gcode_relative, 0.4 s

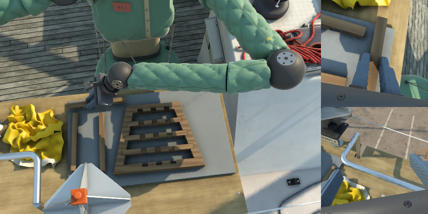R 622 -480 347, 81 19 -56, 42 -86 31, 110. L 484 -203 48, 0 -62 -79, -100 -1 0, 17. Camera 1072 -35 1212, -42 7 -91, 13 99 1

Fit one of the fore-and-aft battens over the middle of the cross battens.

T1 G91 G1 X-0.4 Y0.1 Z0.1
T2 G91 G1 X36.5 Y43.4 Z32.6 A0.1 B0.0 C18.0 S0.0
